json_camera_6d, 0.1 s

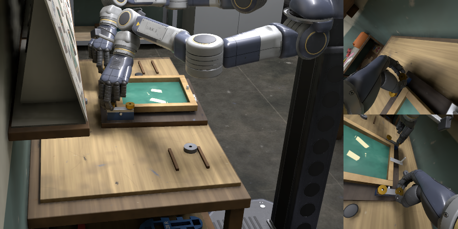R -213 -150 1692, -5 89 46, -25 44 -87, 17, tips 15 30 124, 24 61 125, 6 63 125, -10 40 64, -21 40 58. L -174 -31 1462, -6 89 45, 31 -41 85, 17, tips 16 -30 124, 24 -62 126, 6 -61 125, -10 -40 64, -21 -39 58. Base. Camera 727, 5 -89 -46
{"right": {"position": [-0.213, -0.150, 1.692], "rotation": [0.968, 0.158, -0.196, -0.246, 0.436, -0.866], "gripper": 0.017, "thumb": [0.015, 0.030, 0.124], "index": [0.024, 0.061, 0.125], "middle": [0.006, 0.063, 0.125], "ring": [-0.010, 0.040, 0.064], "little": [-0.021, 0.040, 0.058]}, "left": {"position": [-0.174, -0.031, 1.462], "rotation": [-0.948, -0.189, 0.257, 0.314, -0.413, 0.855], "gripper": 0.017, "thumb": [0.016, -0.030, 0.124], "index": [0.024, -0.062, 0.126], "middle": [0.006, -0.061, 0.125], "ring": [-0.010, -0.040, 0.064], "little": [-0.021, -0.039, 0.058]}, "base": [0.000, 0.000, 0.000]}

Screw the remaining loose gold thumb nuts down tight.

{"right": {"position": [-0.214, -0.149, 1.691], "rotation": [0.863, 0.269, -0.429, -0.503, 0.368, -0.782], "gripper": 0.001, "thumb": [0.019, 0.060, 0.111], "index": [0.022, 0.047, 0.119], "middle": [0.005, 0.048, 0.118], "ring": [-0.010, 0.040, 0.061], "little": [-0.020, 0.040, 0.056]}, "left": {"position": [-0.174, -0.031, 1.462], "rotation": [-0.824, -0.296, 0.483, 0.563, -0.346, 0.750], "gripper": 0.002, "thumb": [0.017, -0.050, 0.117], "index": [0.022, -0.049, 0.122], "middle": [0.006, -0.051, 0.121], "ring": [-0.010, -0.040, 0.061], "little": [-0.020, -0.039, 0.056]}, "base": [0.000, 0.000, 0.000]}
